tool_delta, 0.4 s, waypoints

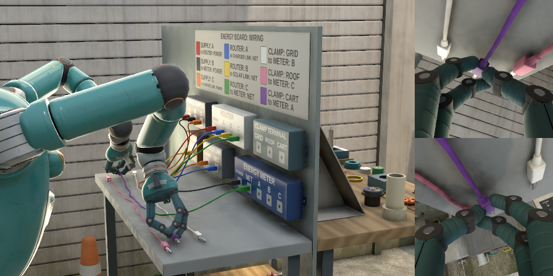R -91 483 1318, 26 74 -62, 96 -27 8, 0, tips 0 -6 143, 12 14 147, -12 -4 141. L -302 481 1906, -15 74 65, -83 27 -49, 0, tips 0 6 142, 12 -14 147, -12 4 141. Base. Camera 510, 0 19 98, 100 1 0

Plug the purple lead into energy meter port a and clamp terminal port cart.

R479507455485507482500t500510495i500479490m500500500 L467504437510505512500t500490496i500519492m500501500 B500500500
